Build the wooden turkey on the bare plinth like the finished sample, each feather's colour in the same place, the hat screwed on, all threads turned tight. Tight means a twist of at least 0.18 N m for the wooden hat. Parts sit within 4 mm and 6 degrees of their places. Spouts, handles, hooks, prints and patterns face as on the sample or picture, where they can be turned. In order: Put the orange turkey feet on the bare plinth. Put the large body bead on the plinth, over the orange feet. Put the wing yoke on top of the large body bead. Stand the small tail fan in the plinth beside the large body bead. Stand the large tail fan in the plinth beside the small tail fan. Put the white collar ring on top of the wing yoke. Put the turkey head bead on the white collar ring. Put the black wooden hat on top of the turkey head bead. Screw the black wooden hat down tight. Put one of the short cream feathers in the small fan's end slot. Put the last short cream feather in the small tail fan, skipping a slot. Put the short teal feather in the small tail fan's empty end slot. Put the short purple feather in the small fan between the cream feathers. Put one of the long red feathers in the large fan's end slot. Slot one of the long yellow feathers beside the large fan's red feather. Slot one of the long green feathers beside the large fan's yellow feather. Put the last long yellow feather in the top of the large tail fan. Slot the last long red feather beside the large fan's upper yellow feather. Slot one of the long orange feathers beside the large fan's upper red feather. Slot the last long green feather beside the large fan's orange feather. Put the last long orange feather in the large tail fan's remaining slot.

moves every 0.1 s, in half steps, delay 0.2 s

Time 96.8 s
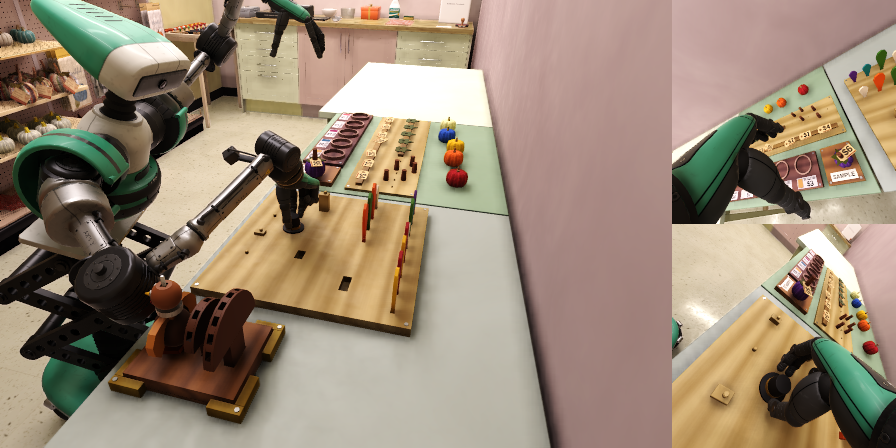C532 R480622449499600500524500597040t515519624i524574625m506574625r490540566l478539560e423607373 L477550534500600499400500498096t515512623i521394624m504394625r487393622l472396602e413554588

Rt500511500i500489500m500489500
Rt500502499i500499499m500499499l501500499
Rt501509497i499498498m500498498r500500498l501500498
Rt502516495i499496498m500496497r500500497l501500497
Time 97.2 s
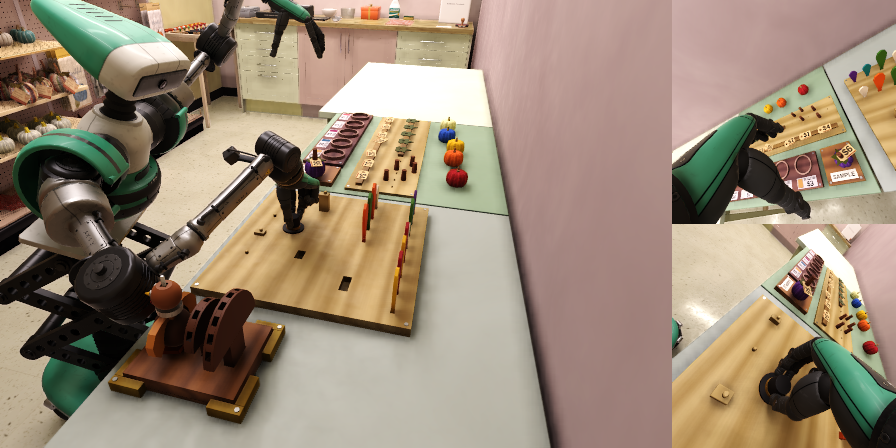C532 R480622449499600500524500597023t515526625i524564626m506565626r490540566l478539560e423608373 L477550534500600499400500498096t515512623i521394624m504394625r487393622l472396602e413554588

Rt502516495i499493498m500493497
Rt501515496i499491498m500492497r500500497l501500497
Rr500500497
R500500500l500500498
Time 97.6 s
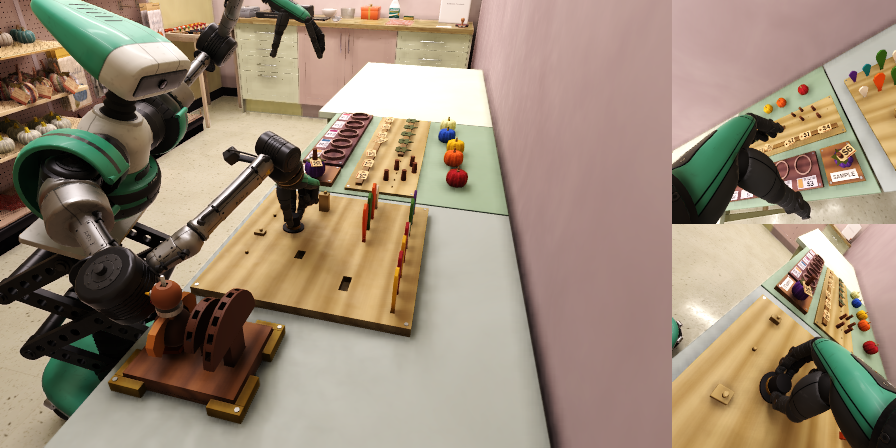C532 R480622449499600500524500597022t515529624i524566625m506566625r490540563l479539557e423608373 L477550534500600499400500498096t515512623i521394624m504394625r487393622l472396602e413554588

Rr500500497l500500498
hold
Rr500500497l500501498
hold
R500496500
R498488500t502515496r499501499l500501499
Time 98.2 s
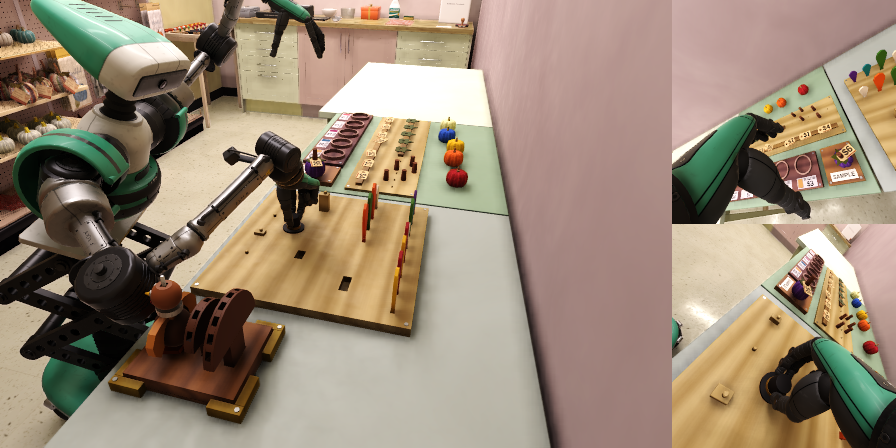C532 R480622449499600500524500597022t515529624i524565625m507566625r491540559l479539553e423608373 L477550534500600499400500498096t515512623i521394624m504394625r487393622l472396602e413554588

R496474494
R491462481
R480462454500502500500r500501499l500501499
R468464427500504500500
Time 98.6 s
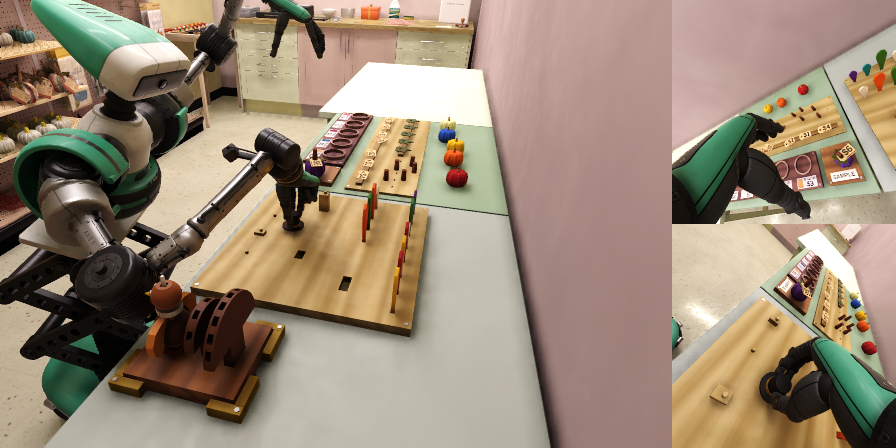C532 R480620449499600500524500597022t515529624i524565625m507566625r490541557l479541552e423607373 L477550534500600499400500498096t515512623i521394624m504394625r487393622l472396602e413554588

R461468409500506500500e428472450
R458470400500506500500r500502499
R458468400500506500500
R458466400500506502500
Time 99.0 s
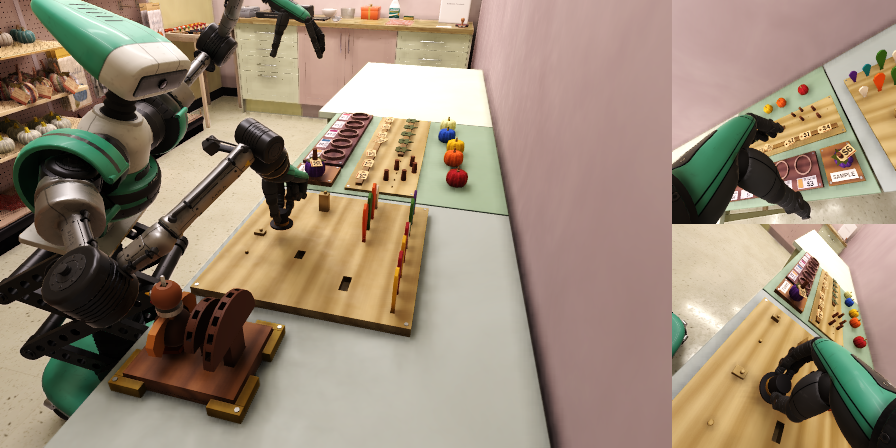C532 R474612435500600500527500596022t515529624i524565625m507566625r490541557l478542551e413602365 L477550534500600499400500498096t515512623i521394624m504394625r487393622l472396602e413554588

R460462402500506502500
R460458402500506502500
R460452404500506502500
R459448406500506500500
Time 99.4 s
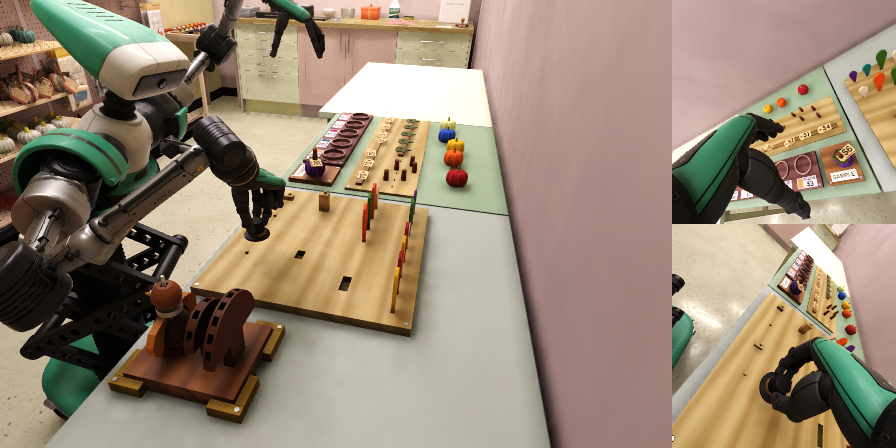C532 R465605414500600501531500595022t515529624i524565625m507566625r490543556l478542551e395595358 L477550534500600499400500498096t515512623i521394624m504394625r487393622l472396602e413554588

R461446409498506500500
R461446409498506502500
R461452407500506502500
R460460402500506502500
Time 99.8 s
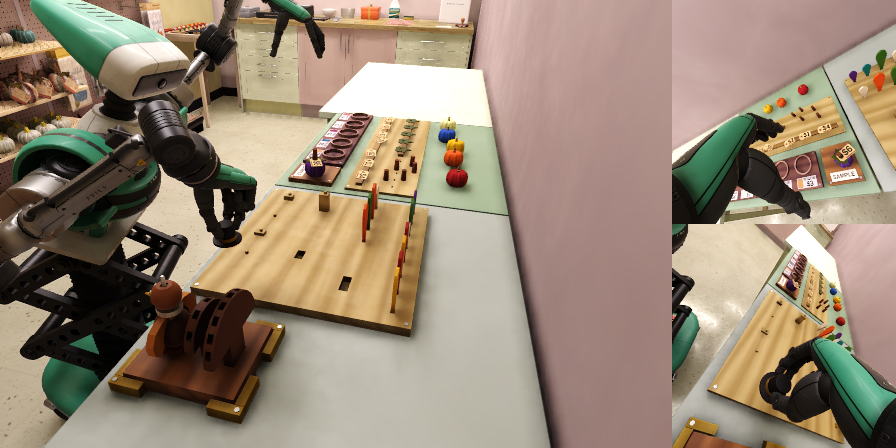C532 R457594394500600500535499593022t515529624i524565625m507566625r490543556l478542551e382588356 L477550534500600499400500498096t515512623i521394624m504394625r487393622l472396602e413554588

R460470400498506502500e482494501
R461478407498504500500e484498501
R470492427500504500500e490498499
R480504452e486494501
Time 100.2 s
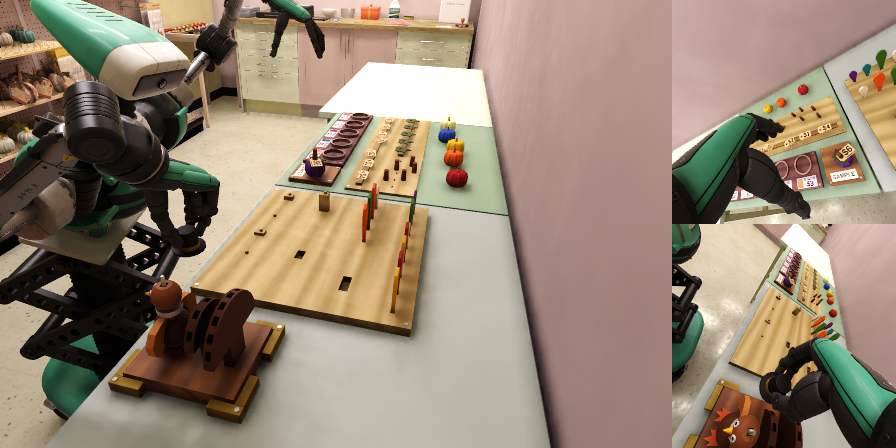C532 R449585373500600500540500592022t515529624i524565625m507566625r490543556l478542551e376586356 L477550534500600499400500498096t515512623i521394624m504394625r487393622l472396602e413554588

R492512477e488494501
R498516494498500502500
hold
hold
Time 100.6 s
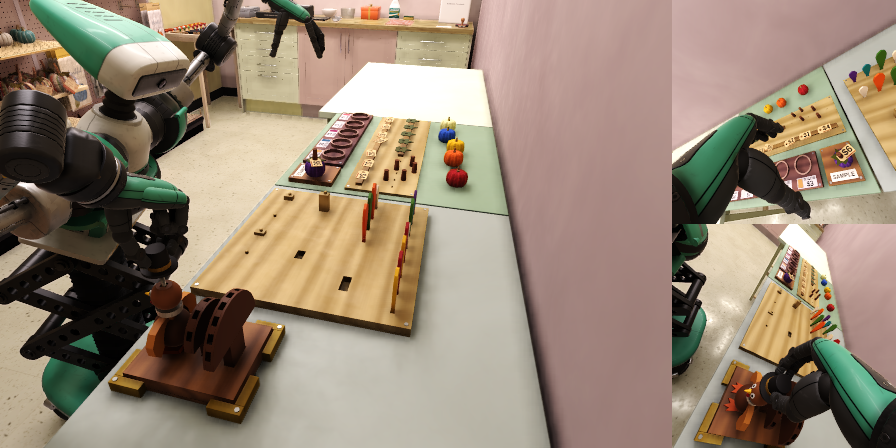C532 R444585362500600501541499591022t515529624i524565625m507566625r490543556l478542551e373585356 L477550534500600499400500498096t515512623i521394624m504394625r487393622l472396602e413554588

hold
hold
R500500500
R500504500
R500506500
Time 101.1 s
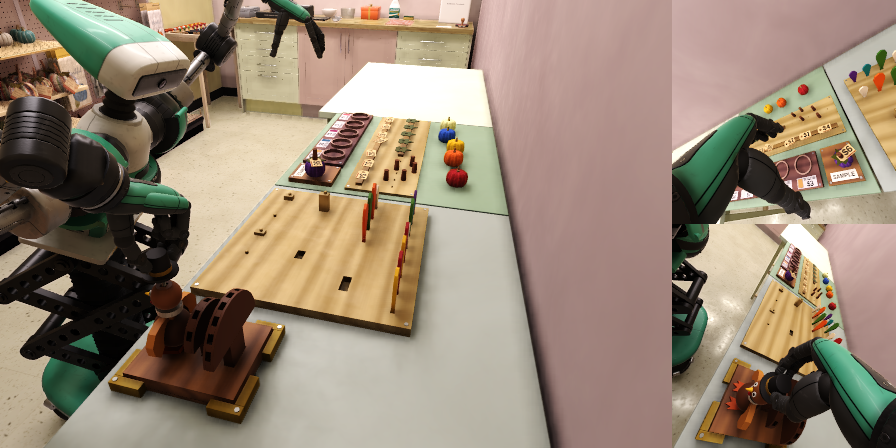C532 R444586362500600500541500591022t515529624i524565625m507566625r490543556l478542551e372584356 L477550534500600499400500498096t515512623i521394624m504394625r487393622l472396602e413554588

R500508500502500500500
R498508500
R498508500
R500508500
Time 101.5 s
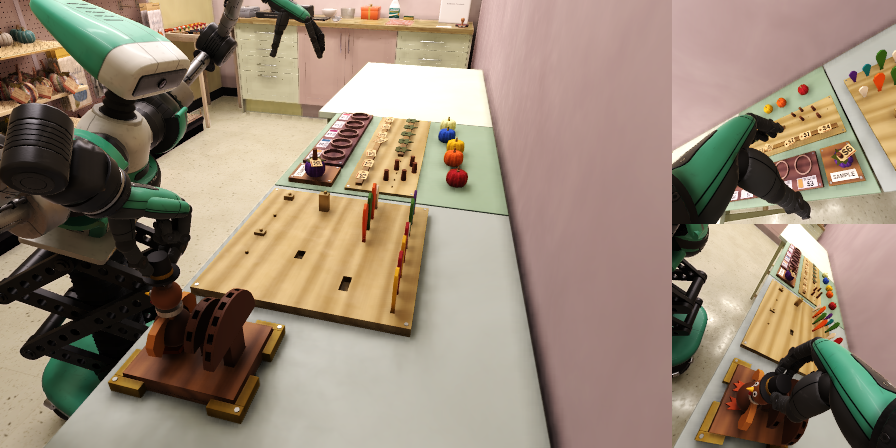C532 R444588362499600501541499591022t515529624i524565625m507566625r490543556l478542551e371584356 L477550534500600499400500498096t515512623i521394624m504394625r487393622l472396602e413554588

R500510500
R500510500
R500508500
R498508500
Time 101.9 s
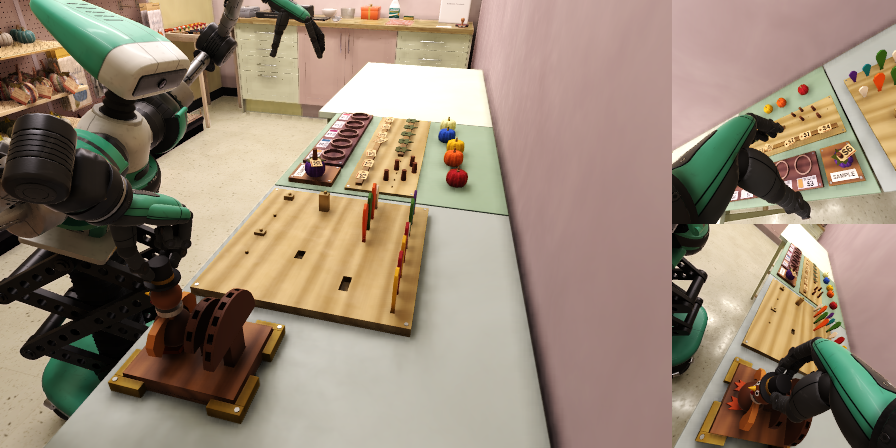C532 R444590362499600501541499591022t515529624i524565625m507566625r490543556l478542551e370584356 L477550534500600499400500498096t515512623i521394624m504394625r487393622l472396602e413554588

R498504500
R500498500
hold
hold
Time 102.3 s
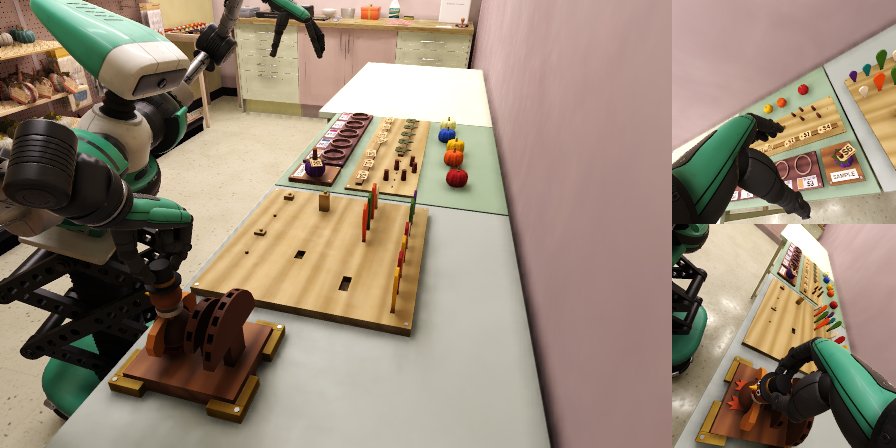C532 R444591362500600501541499591022t515529624i524565625m507565625r490543556l478542551e368583357 L477550534500600499400500498096t515512623i521394624m504394625r487393622l472396602e412554588

hold
R498500500
hold
R498500500500502500500
R498500500500522502500
R498500498500546502500
R496500498500572500500
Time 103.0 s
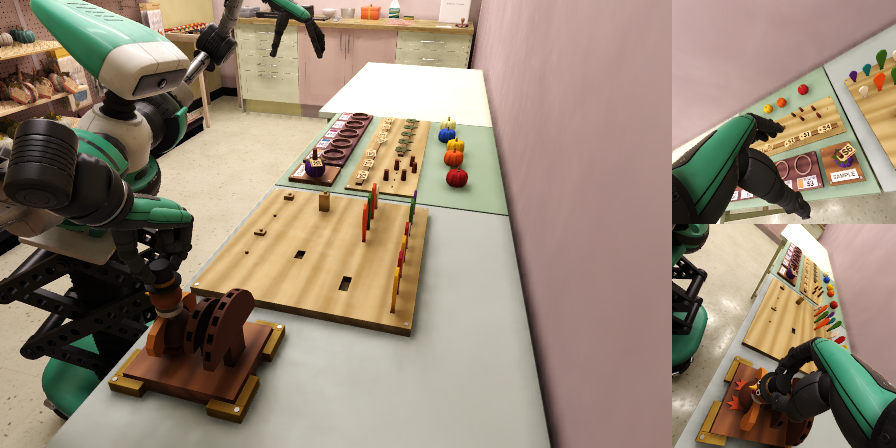C532 R444591362499600501542499591022t515529624i524565625m507566625r490543556l478542551e368583357 L477550534500600499400500498096t515512623i521394624m504394625r487393622l472396602e412554588

R496500498500590500500
R496500498500598500500
R496500500500598500500
R496500500498600500500
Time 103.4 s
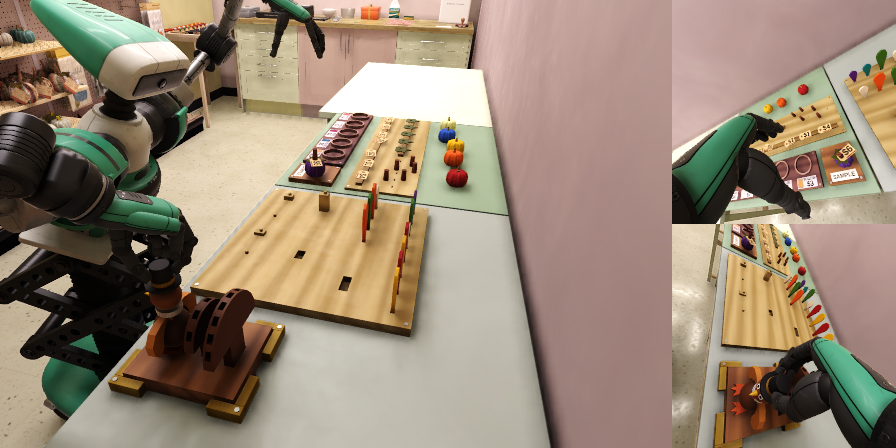C532 R444591362499600501579501562022t515529624i524565625m507566625r490543556l478542551e355578360 L477550534500600499400500498096t515512623i521394624m504394625r487393622l472396602e412554588

R496500500498600502500
R496502500500600502500e473462532
R498502500500600500500e497484508
R498500500498600500500e516476501
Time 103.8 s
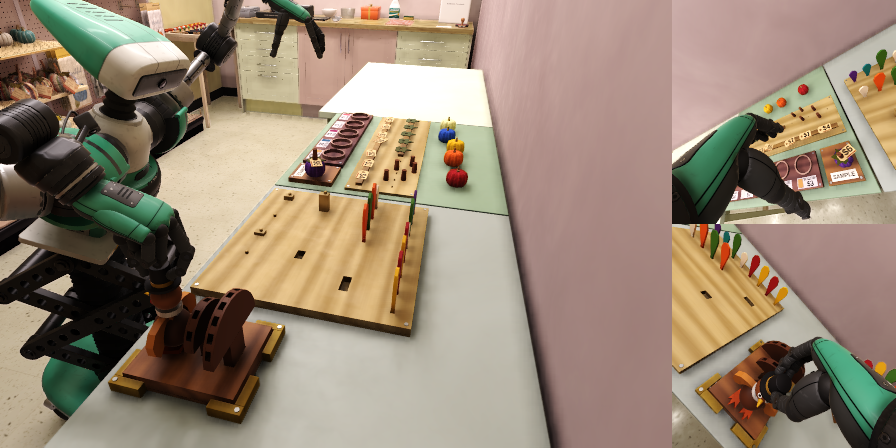C532 R444591362498600501600502494022t515529624i524566625m507566625r490543556l478542551e341568370 L477550534500600499400500498096t515512623i521394624m504394625r487393622l472396602e413554588

R498500500498600502500e536466497
R500500500500600502500
R500500500500600502500
R498500498498598502500
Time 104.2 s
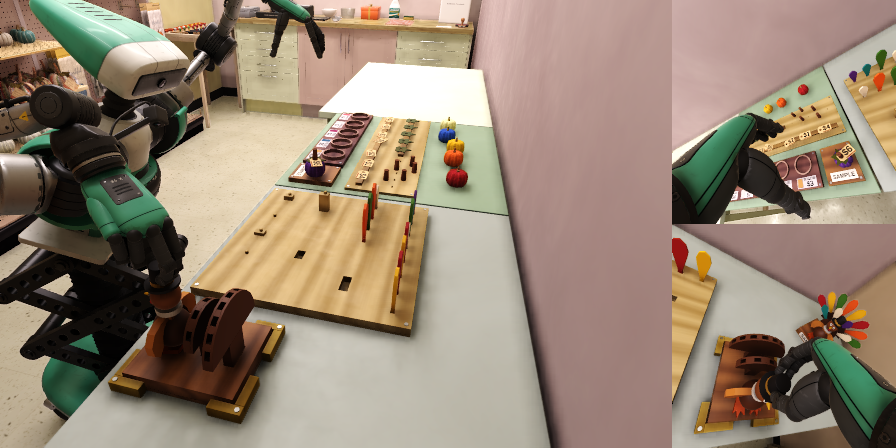C532 R444591362499600501571501430022t516529624i524566625m507566625r490543556l478542551e343562371 L477550534500600499400500498096t515512623i521394624m504394625r487393622l472396602e412554588

R498500496498596502500t502512497i498493498m499494498
R498500496500584502500t500505499i499497499m500498499
R498500496500566500500t499500500i500501500m500501500
R498500496500538500500t499500499i501502500m500502500
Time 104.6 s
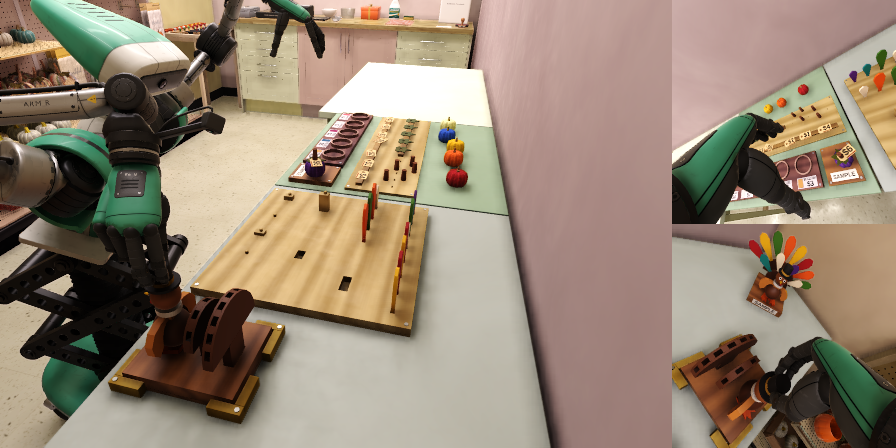C532 R444591362499600501507501400022t516528624i524565625m507565625r490543556l478542551e357548375 L477550535500600499400500498096t515512623i521394624m504394625r487393622l472396602e413554588

R498500498500510500500t500500499i500503500m500503500
R498500500502476500500t501500499i500503500m500504500
R500500502502446500500t501497500i500505500m500505500r500499501l500500501
R498500502500418498500t500496500r500498504l501498503
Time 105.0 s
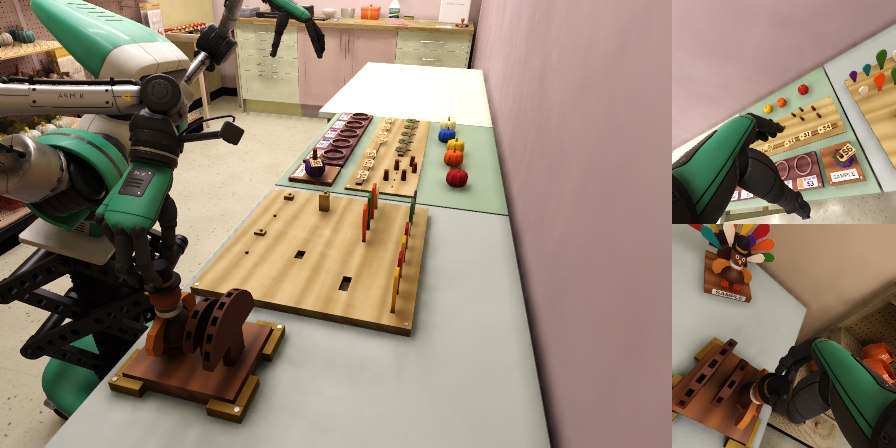C532 R444591362499600500477500403027t515525624i524567625m506567625r490543556l478542551e365543377 L477550534500600499400500498096t515512623i521394624m504394625r487393622l472396602e413554588

R498500502500400498500i500503500r500499503l501497504
R498500502500392498500r500499506l500499503e422582478
R498500500500390500500l500499502
R498498500500388500500l500500502
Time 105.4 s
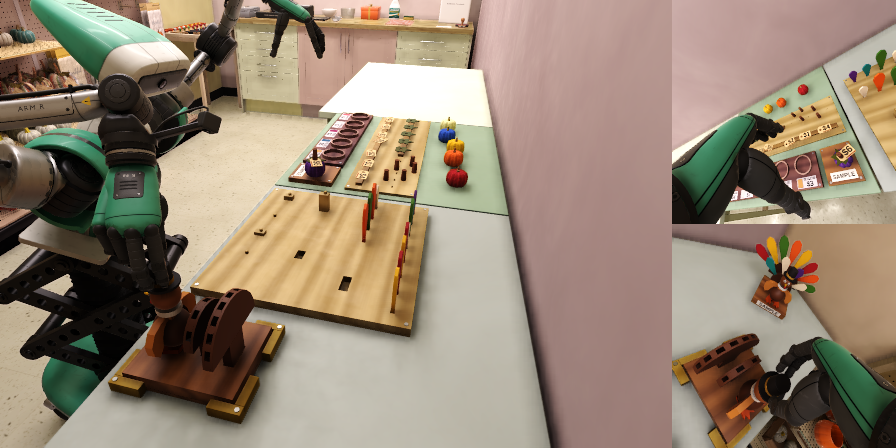C532 R444591362499600501531501405035t516522624i524572625m506572625r490541559l479540554e352555372 L477550534500600499400500498096t515512623i521394624m504394625r487393622l472396602e413554588

R498498500500388498500r500500502
R498498498500390498500r500500502l500500502
R498498496500390498500
R500500496500388498500r500500502l500500502
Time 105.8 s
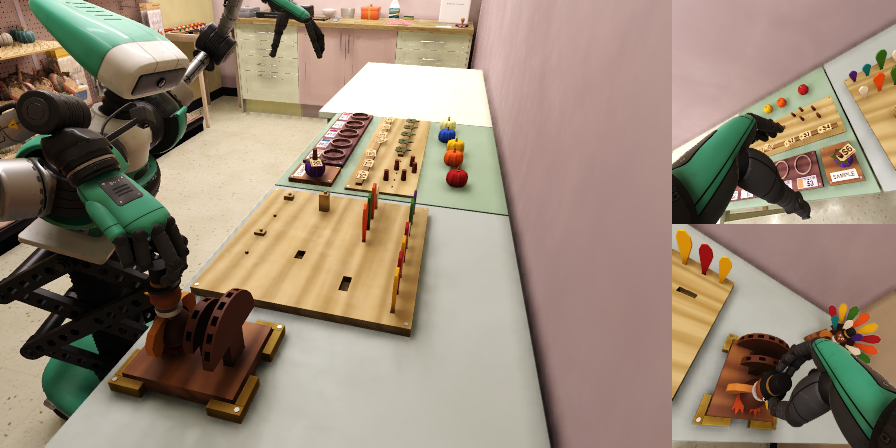C532 R443591362499600501590502457036t515521624i524572625m506572625r490541563l478539556e342572368 L477550534500600499400500498096t515512623i521394624m504394625r487393622l472396602e412554589

R500500496500388498500r500499501
R502500498498390500500r500499501l501500502
R502498500498392500500t500501500i499498500m500499500
R502498502500404500500t500507500i499493500m500493500
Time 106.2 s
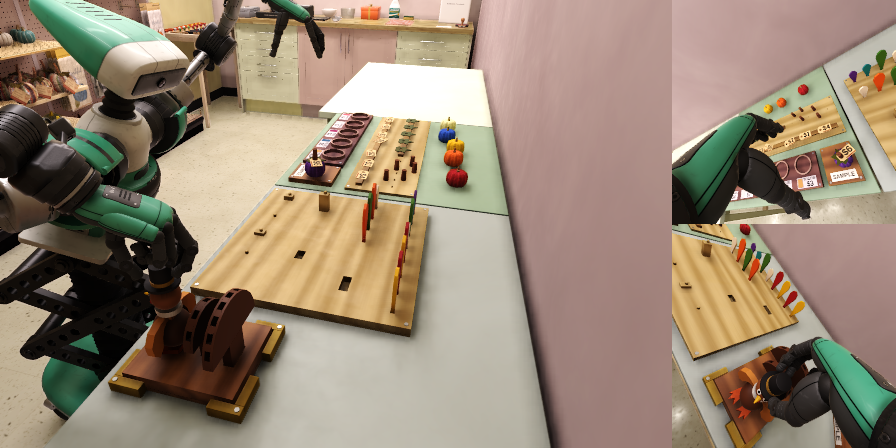C532 R443591361499600501593500536036t515521624i524572625m506572625r490541566l478539558e350582361 L477550534500600499400500498096t515512623i521394624m504394625r487393622l472396602e412554589

R502500502500424500500t500511500i500489500m500489500
R502500500500456500500t499510500i500490500
R500500500t500501500i500500499m500501500
Rt500508497i499498498m500499498r500500498l500500498
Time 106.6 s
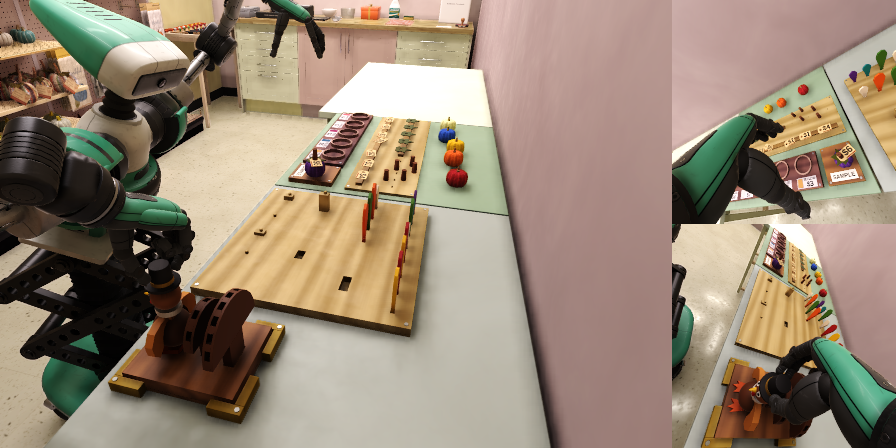C532 R444591362499600501549499587025t516527624i524566625m507566625r490540566l479539560e368586356 L477550534500600499400500498096t515512623i521394624m504394625r487393622l472396602e412554589

Rt500515495i499495498m499496497r500500497
Rl501500497
Rt500514496i499492498m500493498r500500497
R500498500498510500500m500492498r500500497l501501497
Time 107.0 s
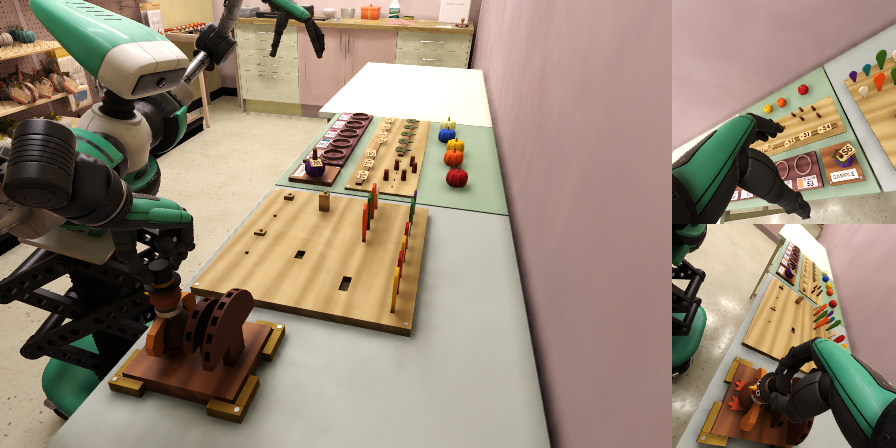C532 R444591362499600501543499590022t516528624i524566625m506566624r490540564l479539558e370586356 L477550534500600499400500498096t515512623i521394624m504394625r487393622l472396602e412554589

R498500498498532500500t501514496
R498500498500558500500t501515496r500500497l500500498e445494510
R496500498500582500500r500500497l500500498
R496500498500594500500
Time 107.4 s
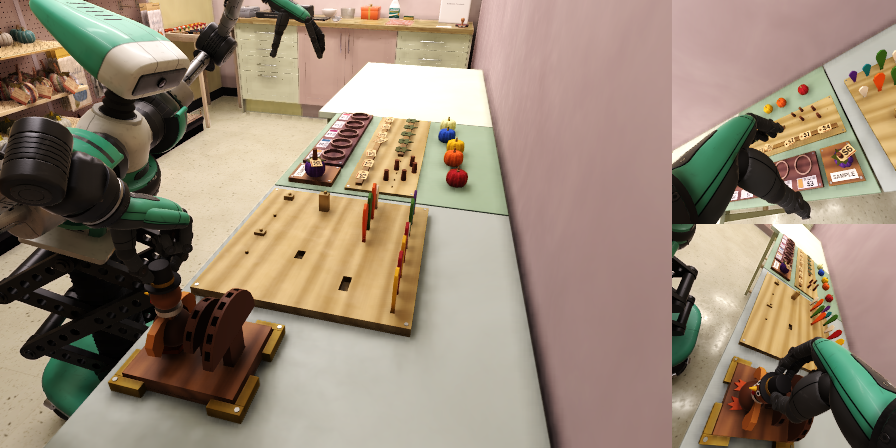C532 R444591362499600500552500586022t515529624i524565625m506565625r491540561l479540555e367586356 L477550534500600499400500498096t515512623i521394624m504394625r487393622l472396602e412554589

R496500500500598500500t501514496r499501498l500501498
R496500500500600500500
R498500500500600502500e445468532
R498500500500600502500i498492498r500501499l500501499
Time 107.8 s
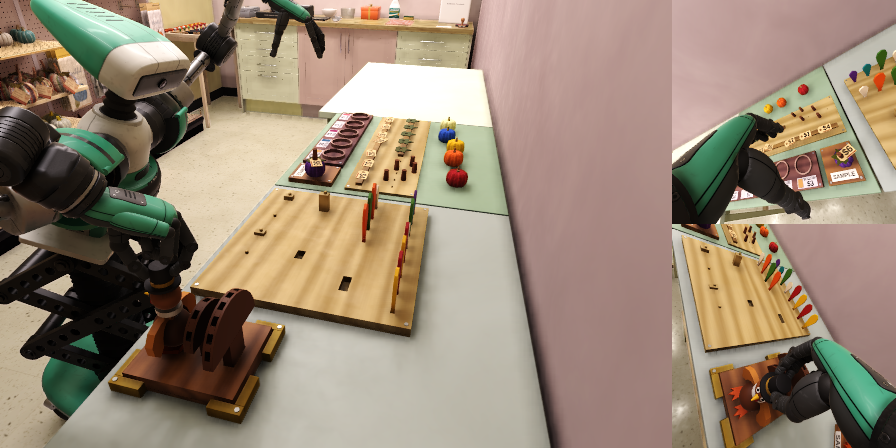C532 R444591362499600501593501538021t515529624i524565625m506566625r491540558l479540553e351582361 L477550535500600499400500498096t515512623i521394624m504394625r487393622l472396602e412554588

R498500500500600500500
R498500500498598500500
R498500500498598502500m500492497r500501499
R498500500500600502500
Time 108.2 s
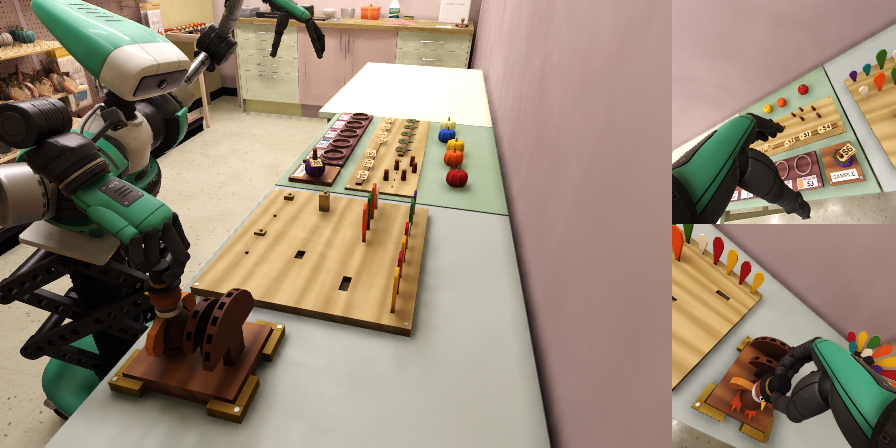C532 R444591362499600501594501467022t515529624i524565625m506566625r490541557l478541552e342573368 L477550534500600499400500498096t515512623i521394624m504394625r487393622l472396602e413554588

R498500500500600502500
R498500500500600502500
R498500498500598502500
R498500498500590502500t500508498i499495499m500496499r500501500
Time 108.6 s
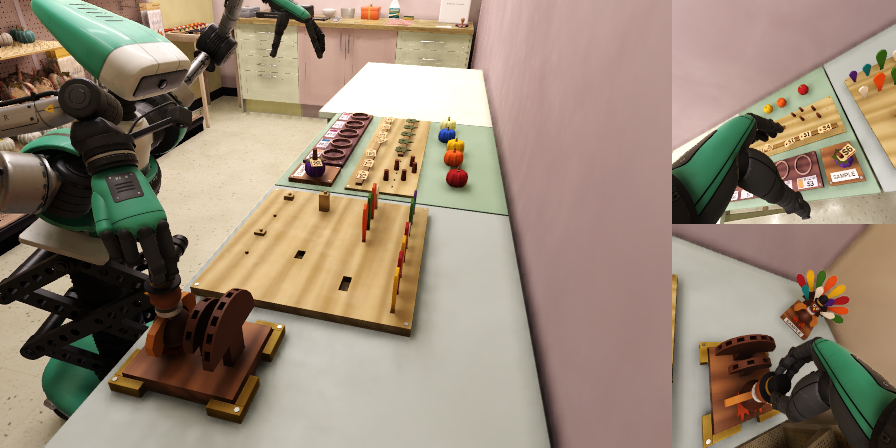C532 R444591362499600501550501413022t516529624i524565625m506566625r490542556l478542551e348558372 L477550534500600499400500498096t515512623i521394624m504394625r487393622l472396602e413554588

R498500496500576502500t500501500i500499500m500499500r500500499
R496500496500552500500t500499500i500501500m500501500r500499500
R496500498500524500500i500503500m500502500r500499500
R498500498500492500500t500500499i500503500m500503500
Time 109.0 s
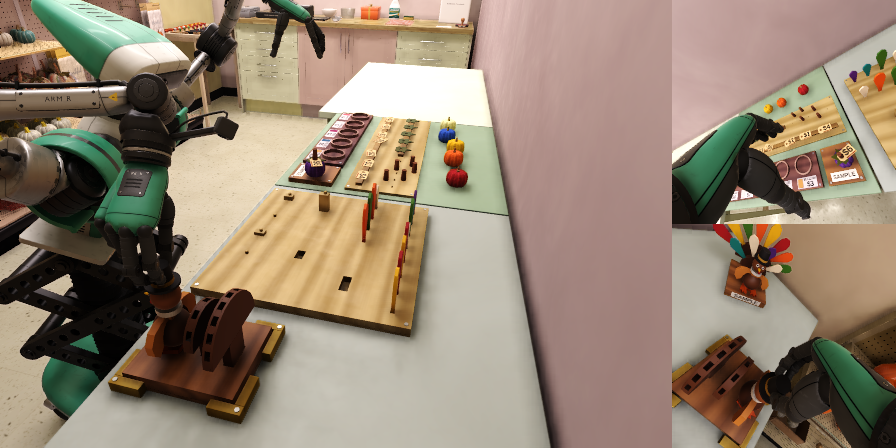C532 R444591362499600501487501401023t516527624i524565625m506565625r490542556l478542551e362545376 L477550534500600499400500498096t515512623i521394624m504394625r487393622l472396602e413554588

R500500500500460500500t500499499i500504500m500504500r500501500
R498500502500432500500t500498500i500504500m500504500
R498500504502410498500t500498500e426562474
R498498502502396498500t500498500m500502500r500499502l500499501
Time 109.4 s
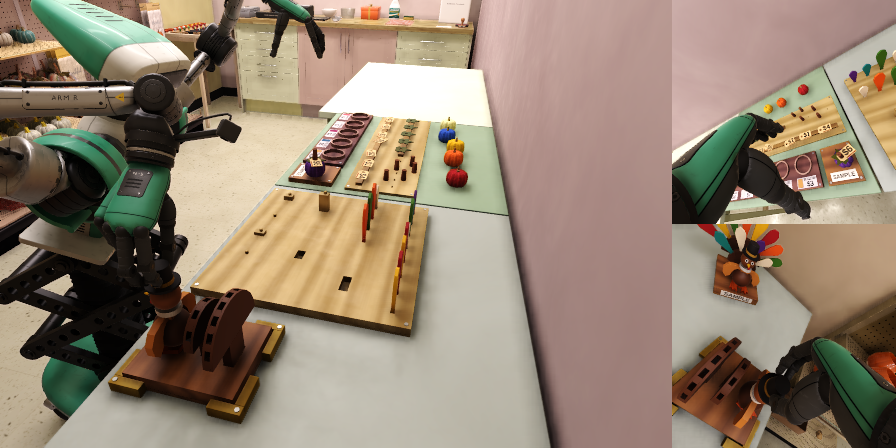C532 R444591362499600501489500401029t516525624i524568625m506568625r490541556l478542551e362546375 L477550534500600499400500498096t515512623i521394624m504394625r487393622l472396602e413554588

R498498500500390498500t500498500i500501500l500498504
R498500500498388500500m500501500r500499506l500499503
R498500500498390500500r500499504l501499505
R498498498500390498500
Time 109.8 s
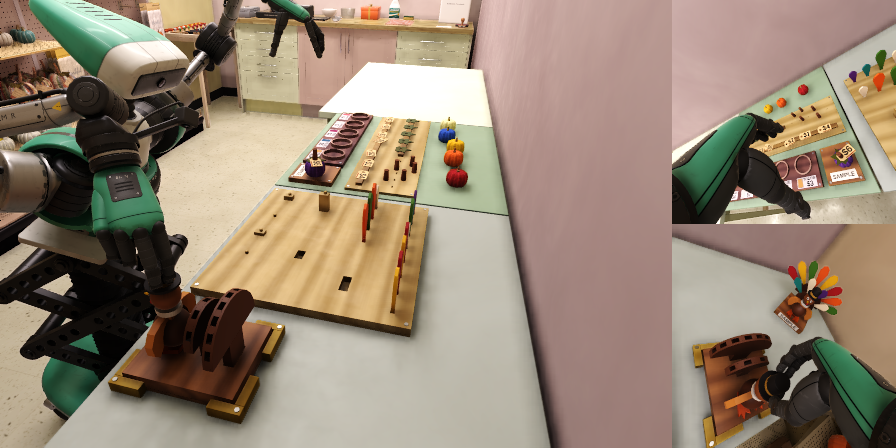C532 R443591362499600502558502418034t515523624i524571625m507571625r491541558l478541553e346561370 L477550534500600499400500498096t515512623i521394624m504394625r487393622l472396602e412554588

R498498498500390498500r500500502l501499504
R500498498500390498500l500500502
R500500496500388500500r500500502l500500502
R500500496500388500500r499500502
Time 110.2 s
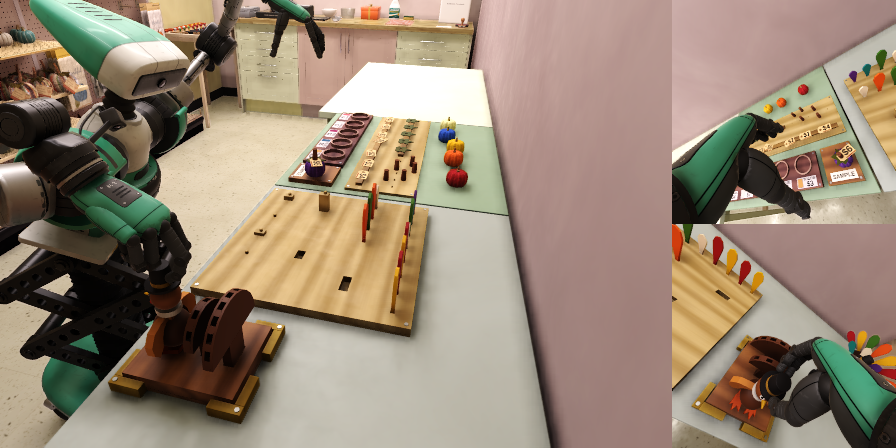C532 R443591362499600501599501485035t515522624i524572625m507572625r491540562l479539558e343577366 L477550534500600499400500498096t515512623i521394624m504394625r487393622l472396602e412554589

R502500498500390498500
R502498500500398498500t500504500i500496500m500496500r500500502
R502498502500414500500t500509500i500490500m500490500
R502500502498440500500t500510500i500489500m500489500r500500501
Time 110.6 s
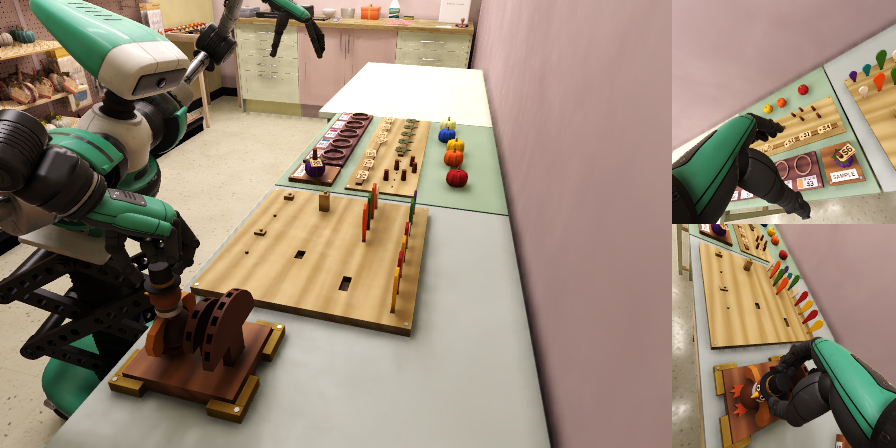C532 R444591361499600501579500562035t515522624i524572625m507572625r490540565l479539560e357584359 L477550534500600499400500498096t515512623i521394624m504394625r487393622l472396602e412554589

R500500502498472500500t500501500i499500500m499500500
R498500500t500505499i499500499m500500499r500500499l500500499
Rt500512496i499498498m500498497r500500497l500500497
Rt500515496i499494498m500495497l501500497
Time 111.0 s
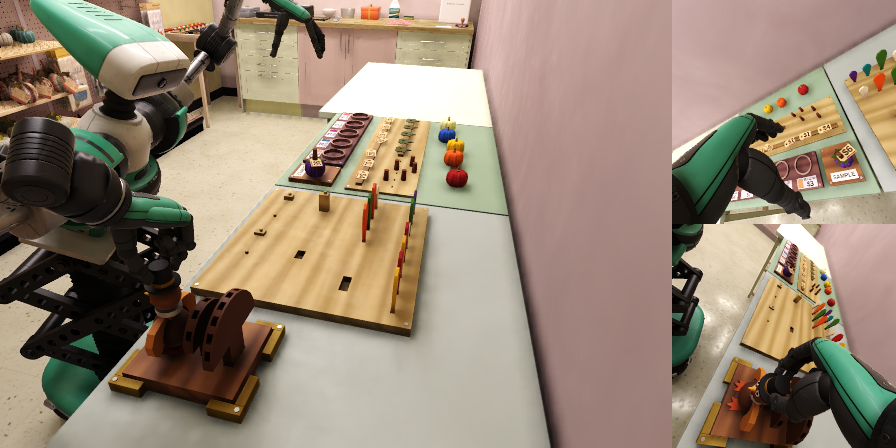C532 R444591362500600501544499590023t516526625i524565626m506565626r490540566l479539560e370586356 L477550534500600499400500498096t515512623i521394624m504394625r487393622l472396602e412554589

Rt500515496i499492498m500492497r500500497
Rr500500497l501501498
R500500502l500500498
Rm499493498r500500497l500500498
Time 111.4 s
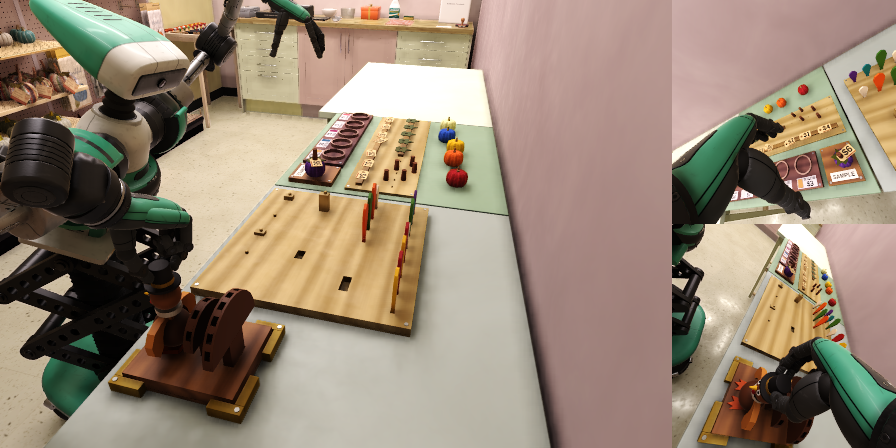C532 R444591362499600501544500590022t516529624i523566625m506566624r490540563l479539557e369586356 L477550534500600499400500498096t515512623i521394624m504394625r487393622l472396602e412554588

Rr500500497l500500498
hold
Rr500501498l500501498
R502500500500502500500
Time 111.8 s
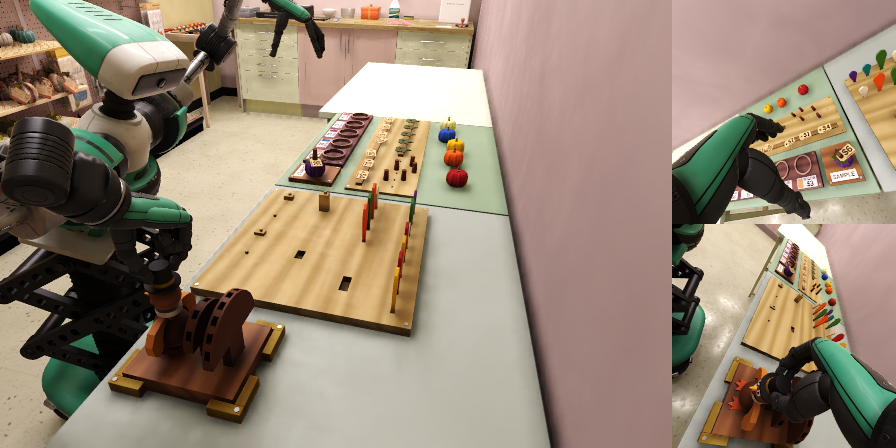C532 R444591362499600500544500590022t515529624i523565625m506565624r490540559l479540554e369586356 L477550534500600499400500498096t515512623i521394624m504394625r487393622l472396602e412554588

R500500500500520500500
R500500500500546500500r500501499l500501498
R496500498500570500500e431492515
R496500498500588500500
R496502500500596500500r499501499
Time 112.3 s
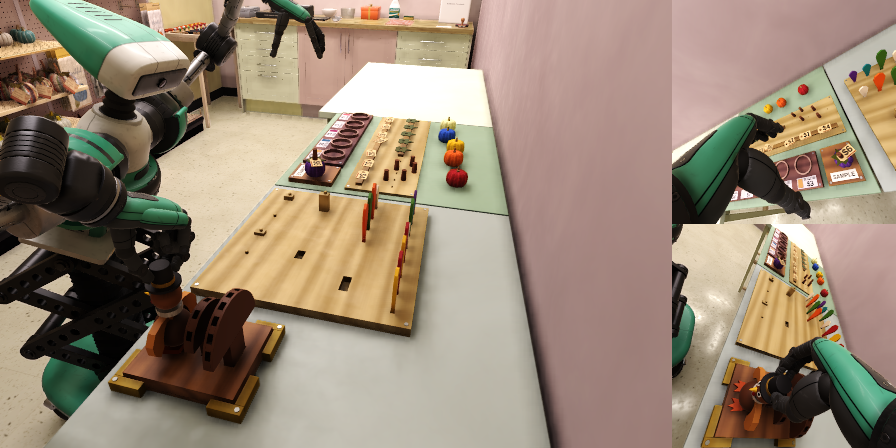C532 R444591362499600500558500582021t515529624i523565625m506565625r490541557l478541552e365585357 L477550534500600499400500498096t515512623i521394624m504394625r487393622l472396602e412554589

R498502500500598500500
R498502500500598502500e443472530
R498502500500598502500
R498502500500598500500
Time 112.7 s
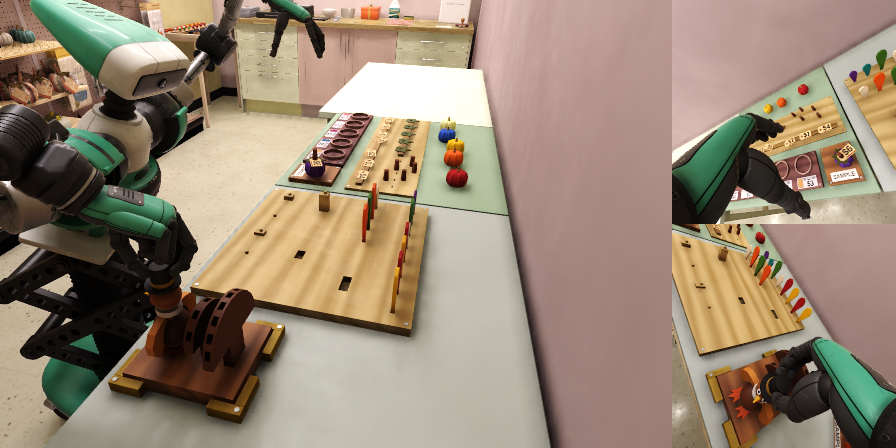C532 R444591362499600501596501528021t514529624i523565625m506566625r490542556l478542551e349581362 L477550535500600499400500498096t515512623i521394624m504394625r487393622l472396602e412554588

R496500500498598500500
R496502500498598502500
R498502500500598502500
R498500500500600502500
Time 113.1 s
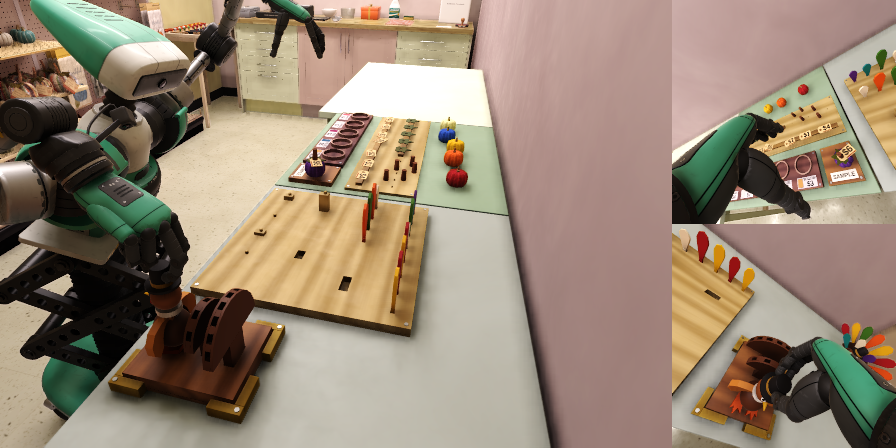C532 R444591362499600501591501459021t515530624i523566625m506566625r490542556l478542551e342572368 L477550534500600499400500498096t515512623i521394624m504394625r487393622l472396602e413554588

R498500500500600502500
R498502500500598502500e569422520
R498500498500596502500t501511497i499494498m500494498r500501500
R496500498500584502500t500504499i500498499m500498499
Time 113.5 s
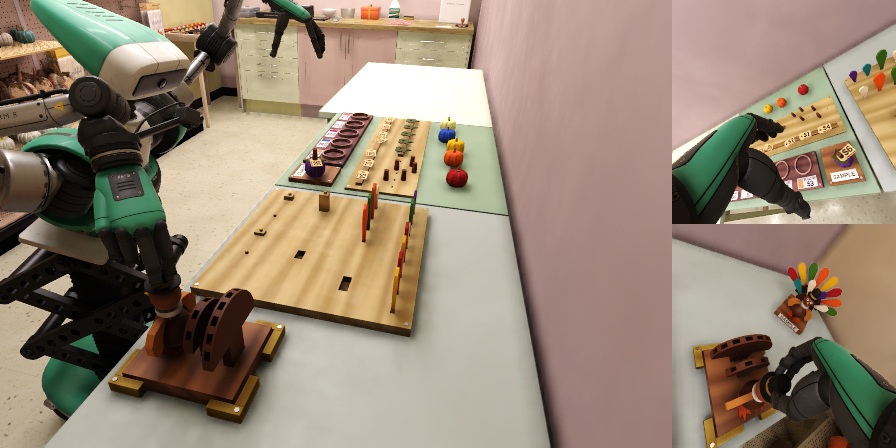C532 R444591363500600501541501409021t515530624i524566625m506566625r490542556l478542551e350556372 L477550534500600499400500498096t515512623i521394624m504394625r487393622l472396602e412554588

R496500496500566502500t499500500i500501500m500501500r500499500
R496500496500538502500t500499500i500502500m500502500r500499500
R496500498502508500500t500499499i500502500m500503500
R498500500502476500500t500499499i500503500m500503500
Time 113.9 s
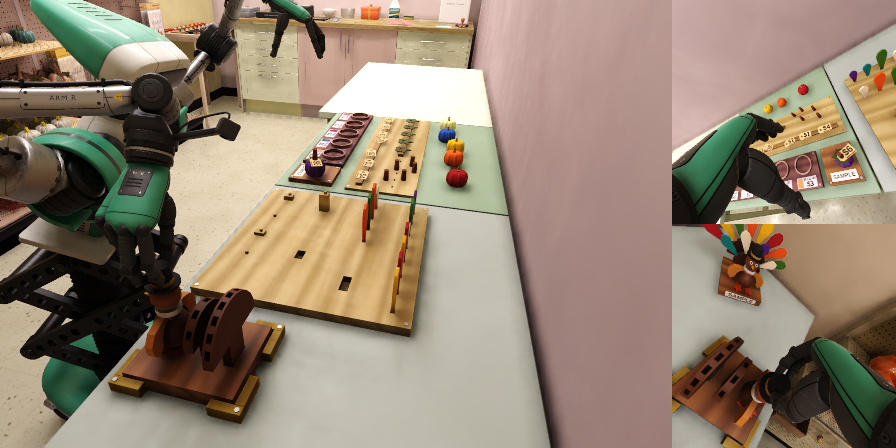C532 R444591362499600500482500402023t515528624i524566625m506566624r490543556l478542551e363544376 L477550534500600499400500498096t515512623i521394624m504394625r487393622l472396602e412554588

R500500502500448500500t500498499i500504500m500504500
R498500502500420500500t500498500i500503500e433552481
R498500504500400498500t500497500r500500501l500500501
R498500502500392498500t500498501r500500503l500499503
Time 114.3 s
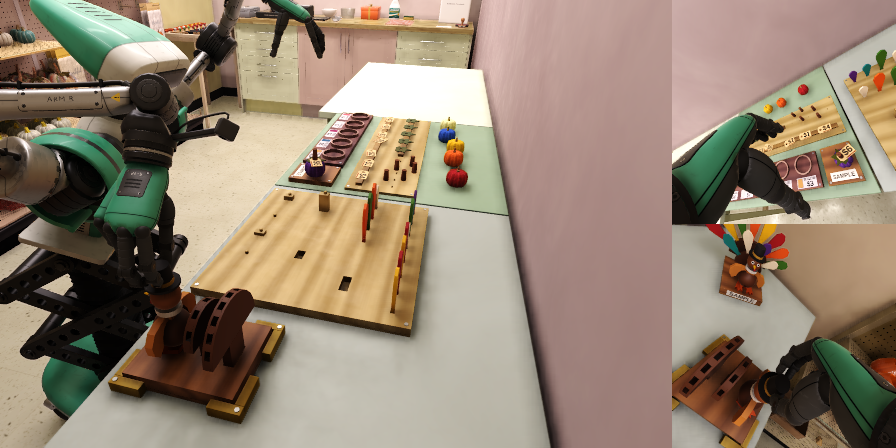C532 R444591362499600501495501400029t515525623i524569625m506570625r490542556l478542551e360547374 L477550534500600499400500498096t515512623i521394624m504394625r487393622l472396602e412554588

R498498500500390500500t500498501i500501501r500499503l501497504
R498498500500390500500m500501501r500499507l501498505
R498500500500390498500t500499500l500499503
R498498498500390498500l500500502
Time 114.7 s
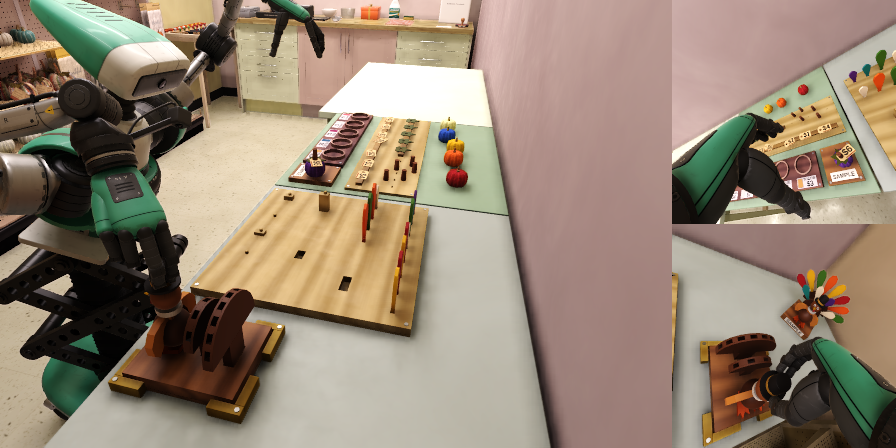C532 R444591362499600501565502424034t515522624i524571625m506572625r490541559l478540553e345564370 L477550534500600499400500498096t515512623i521394624m504394625r487393622l472396602e413554588

R498498496500390498500r500500502l500500502
R498500496500390498500r500500502
R500500496498390500500l501500502
R502498498498390500500l501500502
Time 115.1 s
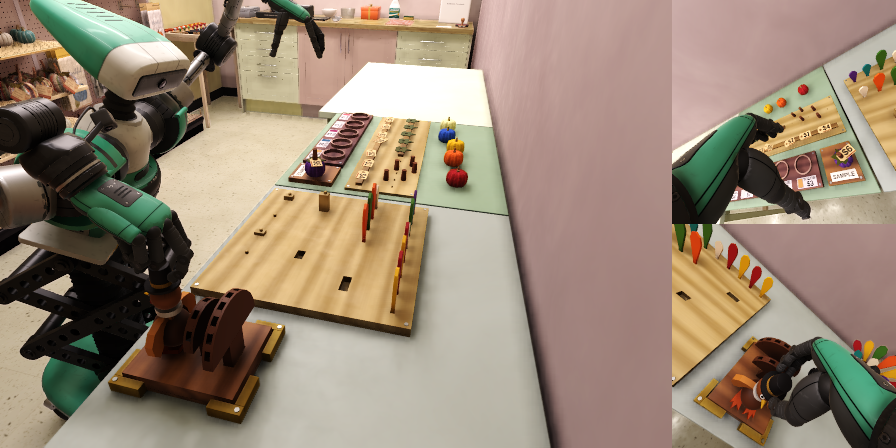C532 R443591362499600501600501495036t515522624i524572626m506573626r490541564l478539557e344579365 L477550534500600499400500498096t515512623i521394624m504394625r487393622l472396602e413554588

R502498500500392500500t500501501i500497500m501497500
R502500500500406498500t500507501i500491500m501492500
R502500502500426500500t500511500i500489500m500488500
R500500502500456500500t500506500i500494500m500494500
